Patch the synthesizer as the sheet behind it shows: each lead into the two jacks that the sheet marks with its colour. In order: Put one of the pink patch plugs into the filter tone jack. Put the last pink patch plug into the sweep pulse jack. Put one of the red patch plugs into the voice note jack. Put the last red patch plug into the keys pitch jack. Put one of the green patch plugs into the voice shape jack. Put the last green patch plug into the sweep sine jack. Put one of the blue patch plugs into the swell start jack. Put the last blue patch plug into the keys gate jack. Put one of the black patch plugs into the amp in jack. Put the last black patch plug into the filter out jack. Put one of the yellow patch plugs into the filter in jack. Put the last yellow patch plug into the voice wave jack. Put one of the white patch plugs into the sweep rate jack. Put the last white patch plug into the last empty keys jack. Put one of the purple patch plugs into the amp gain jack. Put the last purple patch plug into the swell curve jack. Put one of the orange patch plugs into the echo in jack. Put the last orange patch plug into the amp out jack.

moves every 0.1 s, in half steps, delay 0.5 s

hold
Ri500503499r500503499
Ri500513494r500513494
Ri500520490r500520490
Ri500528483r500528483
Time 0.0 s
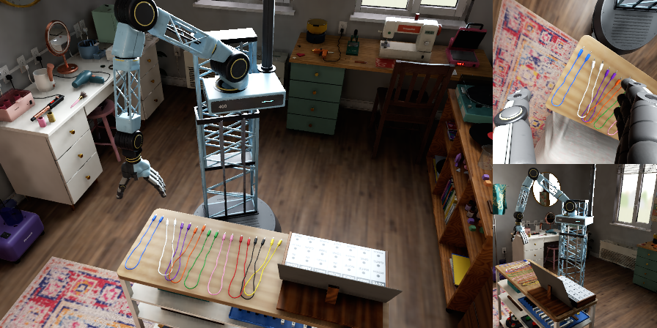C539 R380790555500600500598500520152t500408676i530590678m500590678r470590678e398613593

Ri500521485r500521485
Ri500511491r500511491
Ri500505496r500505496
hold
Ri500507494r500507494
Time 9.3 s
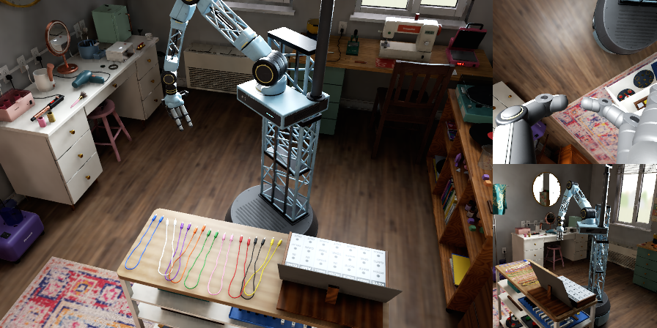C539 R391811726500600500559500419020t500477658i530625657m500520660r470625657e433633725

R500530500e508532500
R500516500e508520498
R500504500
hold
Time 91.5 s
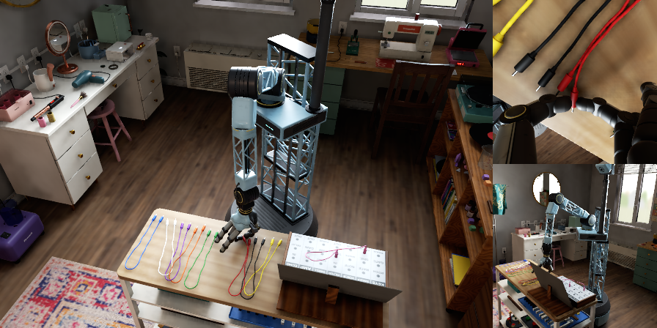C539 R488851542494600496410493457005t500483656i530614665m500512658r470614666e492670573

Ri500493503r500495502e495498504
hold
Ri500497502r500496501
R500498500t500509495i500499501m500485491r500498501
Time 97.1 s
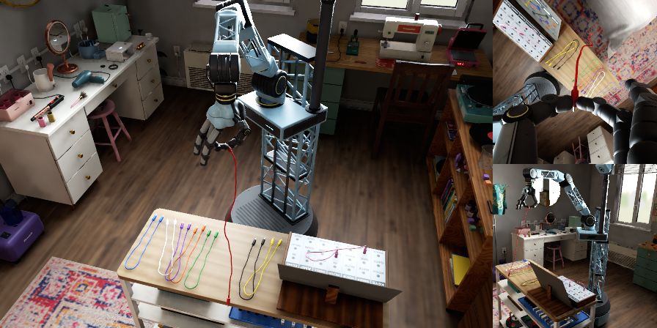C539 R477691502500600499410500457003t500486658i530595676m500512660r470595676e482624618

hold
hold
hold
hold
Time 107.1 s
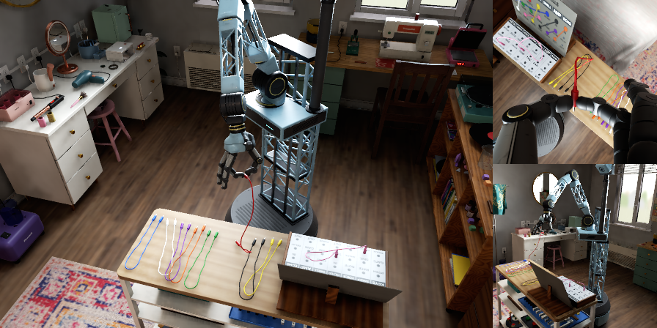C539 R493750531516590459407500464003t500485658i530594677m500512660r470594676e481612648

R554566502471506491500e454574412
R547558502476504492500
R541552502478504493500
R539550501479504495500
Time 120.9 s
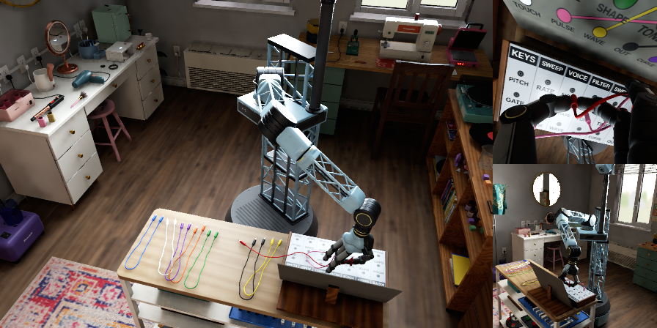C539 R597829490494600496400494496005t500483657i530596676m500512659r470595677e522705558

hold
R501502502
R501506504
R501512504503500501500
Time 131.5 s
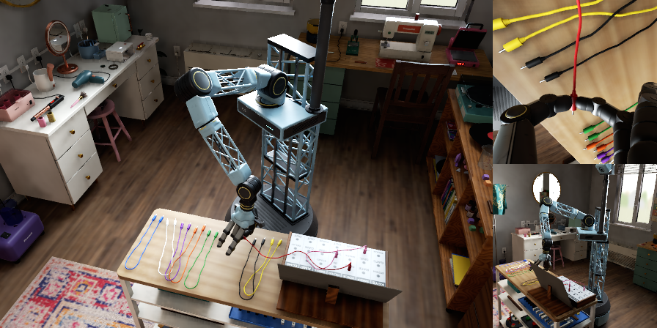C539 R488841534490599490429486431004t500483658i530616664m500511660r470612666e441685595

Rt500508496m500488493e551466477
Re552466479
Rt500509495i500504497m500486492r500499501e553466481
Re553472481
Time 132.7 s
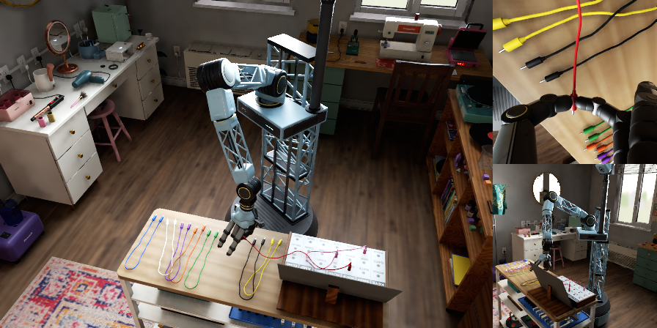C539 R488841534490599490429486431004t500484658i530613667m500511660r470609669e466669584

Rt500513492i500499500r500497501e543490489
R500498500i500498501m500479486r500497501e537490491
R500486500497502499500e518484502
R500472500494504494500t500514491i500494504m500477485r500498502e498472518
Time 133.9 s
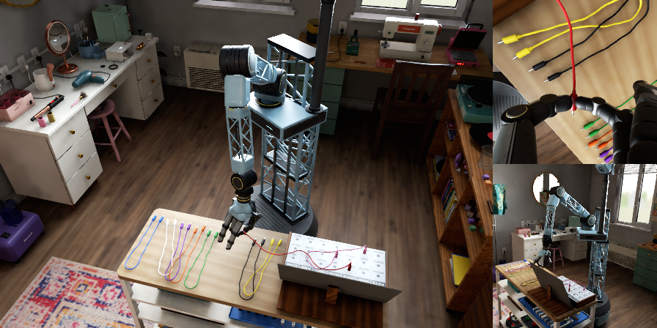C539 R489827534502597478422488439003t500484658i530606671m500511661r470600674e488649588

R578502500461516474500i500495502r500498501
R581502501457516475500e488566453
R585502499455516476500i500497502e449584452
R580502499455516476500e438602450
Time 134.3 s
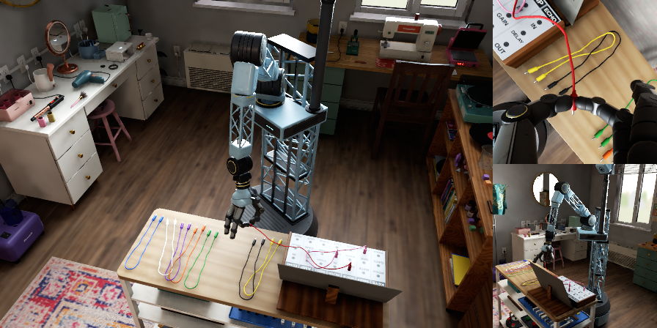C539 R497819534516590459415491448003t500484658i530603673m500511661r470597675e497645589

R578502500456514478500e463618443
R579502501457512481500e494628441
R578502500458512483500e509634442
R574504499458512483500
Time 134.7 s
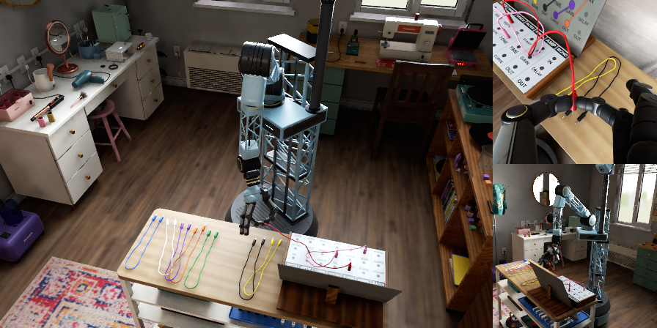C539 R514818533524571434408495460003t500484658i530597675m500511661r470595676e502653581

R568508499459512485500
R563514499460512489500
R549526500465510491500e508646476
R532542501469508492500e479648488
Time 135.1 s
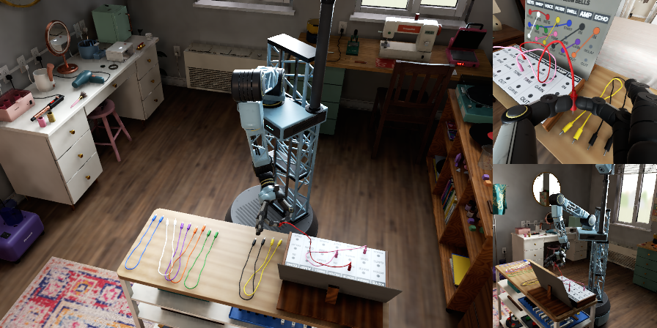C539 R530818532524544413404497472003t500484658i530595676m500511661r470595676e496675570

R513550502481506494500e463626498
R507550502490502497500e458592507
R503536501e459560510
R500522500e469534509
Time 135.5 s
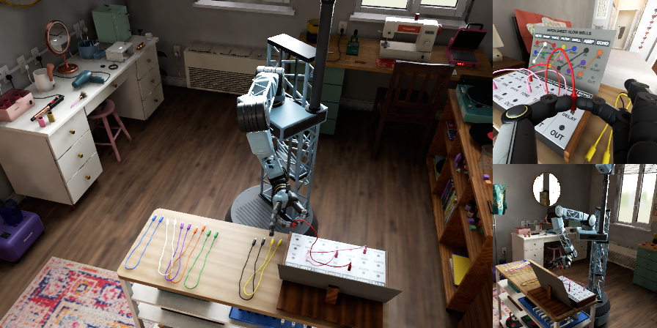C539 R544818531518515403402499481003t500484658i530595676m500511661r470595676e501703560

R500510500e485516505
Re494506502
hold
R500498500
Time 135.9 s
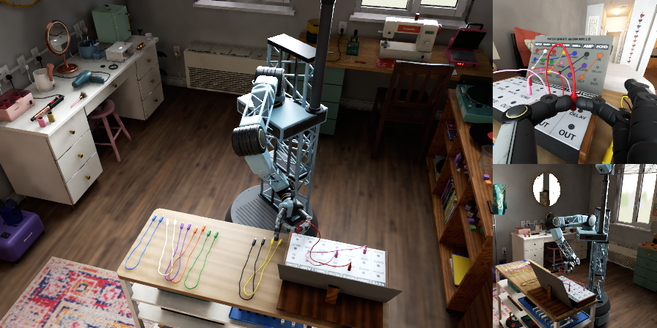C539 R548828531514500401401499486003t500484658i530595676m500511661r470595676e493730560

hold
R501504502e492508503
R499508504e481518507
R498510505e474522509
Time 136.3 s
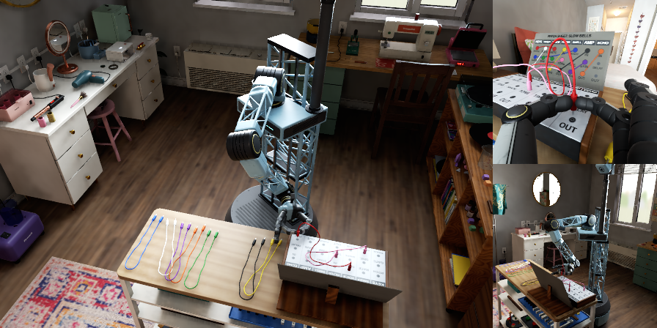C539 R548830531514500401401500486003t500484658i530595676m500511661r470595676e490733561

R499512504e476522509
R501510502501498497500e476522511
R499508498e472514510
R500504494500500500500e472512510
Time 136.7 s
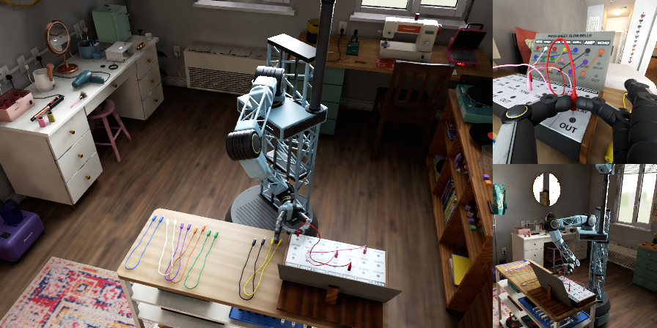C539 R548831531514500401401500486003t500484658i530595676m500511661r470595676e488734561

R500504494e474516511
R501504496e478514510
R500502500e474514511
R498504501e474514511
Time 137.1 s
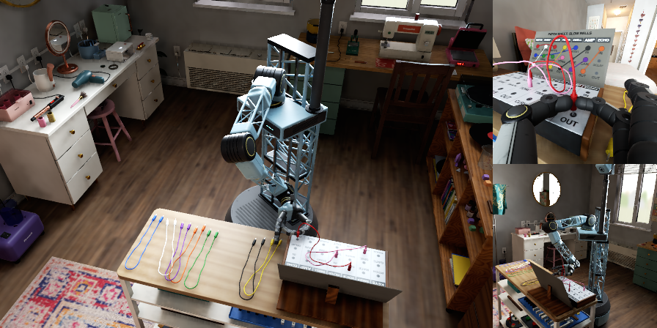C539 R548833532514500401401500486003t500484658i530595676m500511661r470595676e484737563

Re479516512
R499506503e477518513
R499508503e479518512
R500510500e477518513
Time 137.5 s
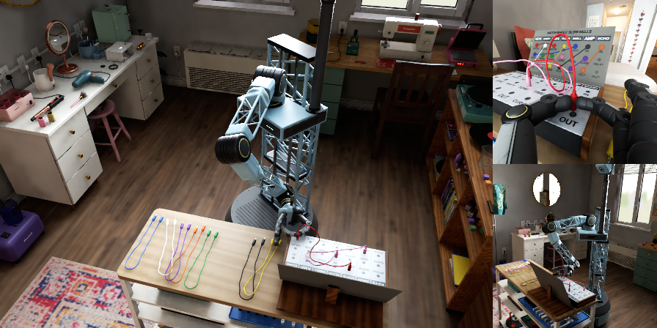C539 R548834531514500401401500486003t500484658i530595676m500511661r470595676e479741565

R500510500e476522515
Re483514510
hold
Re491506505
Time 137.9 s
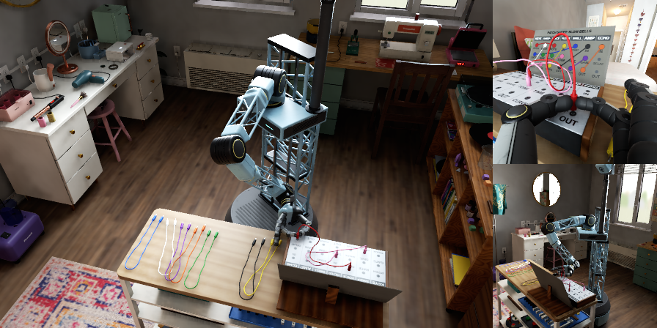C539 R548835531514500401401500486003t500484658i530595676m500511661r470595676e473745568

R498502501e483512510
Re486510509
hold
hold
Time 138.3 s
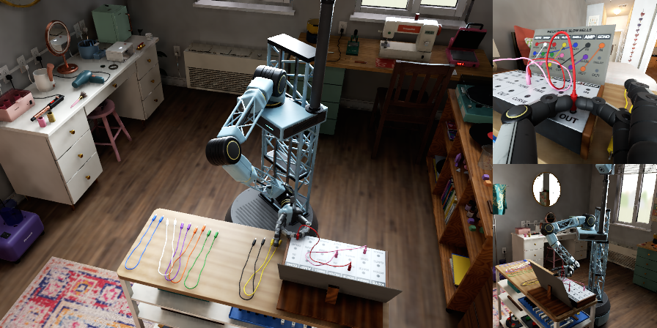C539 R548835531514500401401501486003t500484658i530595676m500511661r470595676e469747570

hold
Re489506506
Rt500513492m500478485e483510510
Rt500505498m500492496
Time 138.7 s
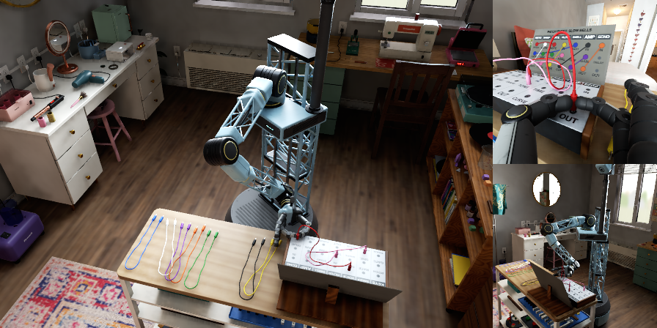C539 R548835531514500401401501486003t500484658i530595676m500511661r470595676e467749572

R500502500t500499500m500500501
Rm500501500
Rt500499500
Rt500499499m500501499
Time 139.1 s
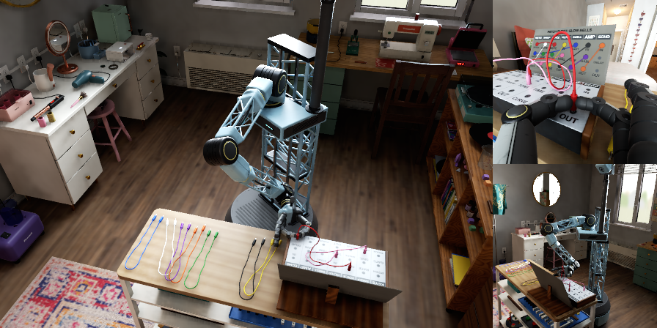C539 R548835531514500401401501486003t500484658i530595676m500511661r470595676e465750573

Rt500496500m500503500
Rt500492500i500510495m500509500r500510495
Rt500493500i500517491r500517491
Rt500497500i500517490m500506499r500517490
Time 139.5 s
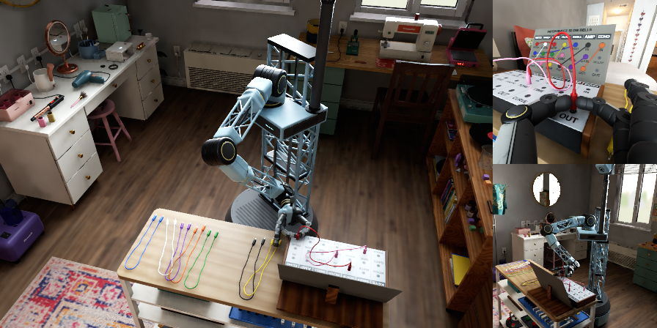C539 R548836531515500401401501485005t500483658i530595676m500512661r470595676e464750573

Ri500513491r500516489
Rt500501500i500509493r500514490
Ri500510492r500511492
R500500500503500501500i500508493r500506495e484506510
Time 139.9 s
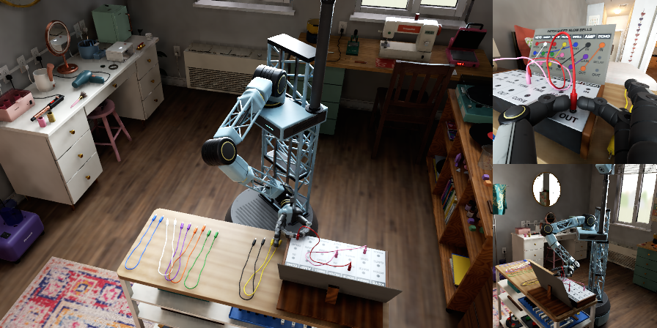C539 R548836531515500401401501485012t500480658i530597676m500515661r470597675e464750573

R500500500509500501500i500506495e468502518
R497498499520502503500r500502498e455488522
R499496498532502506500
R501496497541500507500
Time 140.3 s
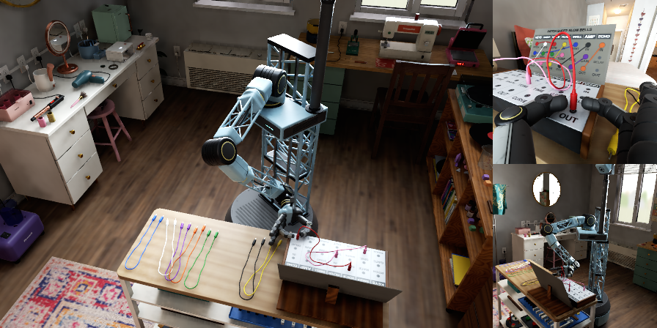C539 R548836531515500401401501485021t500477658i530616664m500521660r470618662e465750573

R501498497543500506500
R500500500532500506500e472456512
R499500503518500502500e462496524
R498500501509500501500e465520527
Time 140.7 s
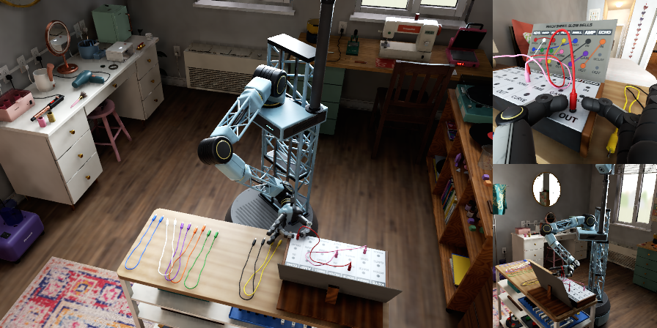C539 R548836531514508401401500486020t500477658i530625657m500521660r470622660e459750576

R499498498507500502500e463520528
R501504504507500502500e453546542
R501510510509500501500e438588571
R501512508509500501500e428616596
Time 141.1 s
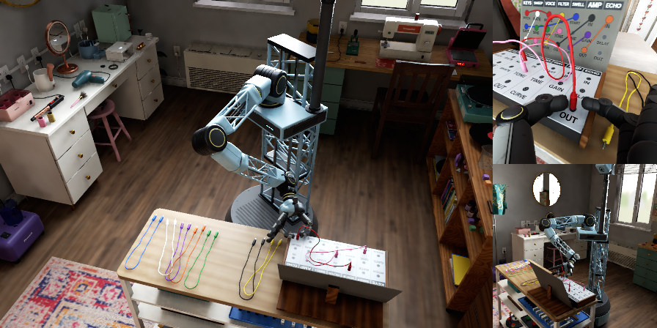C539 R548836531512534407401500487020t500477658i530625657m500521660r470623659e454738577

R500500500e433622609
R495490493e448616610
R495488491e471572572
Re489528529
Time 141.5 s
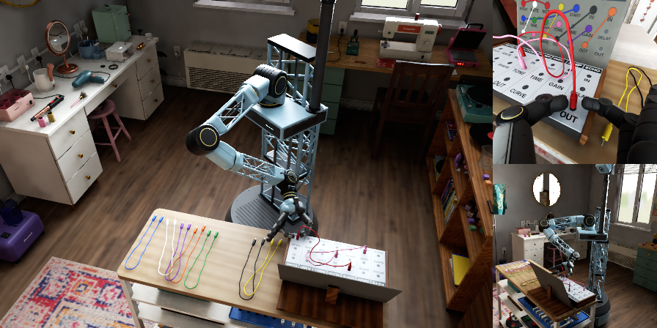C539 R548837531511540409401499487020t500477658i530625657m500521660r470623659e445744584

hold
hold
hold
hold
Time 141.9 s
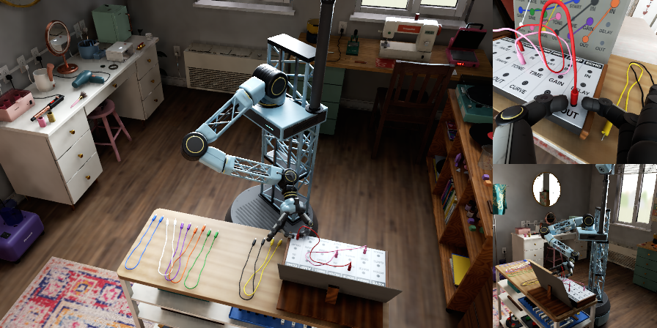C539 R548837531511544411401499487020t500477658i530625657m500521660r470623659e432768605

R500496511e498488494
R497490522e497472486
R493480539e497446473
R488470555497500499500e501426461
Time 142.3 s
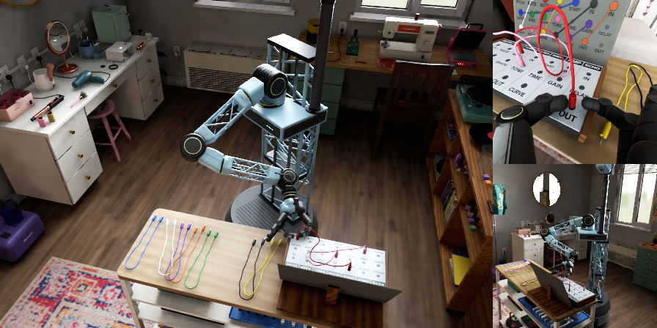C539 R548836531511544411401499487020t500477658i530625657m500521660r470623659e431772609

R482460574e507400449
R477454585497500499500e512396449
R474454582e500426477
R476460570497502499500
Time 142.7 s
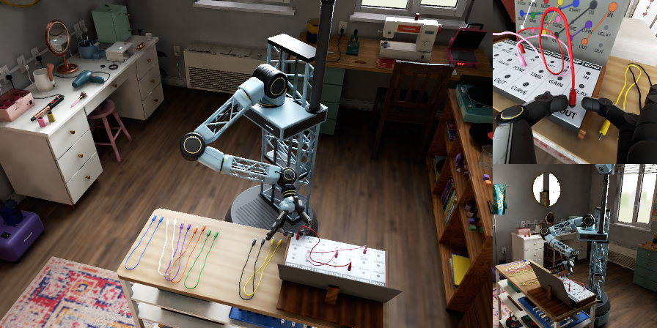C539 R548835534511544411401500487020t500477658i530625657m500521660r470623659e431766606

R481474547
R490486527
hold
hold
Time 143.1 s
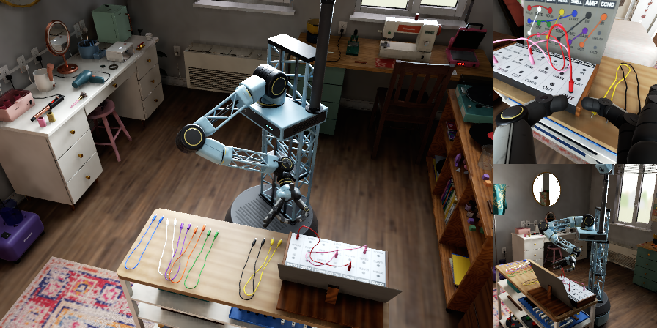C539 R544828548512542410401500487020t500477658i530625657m500521660r470623659e431750599

R500500500
hold
hold
hold
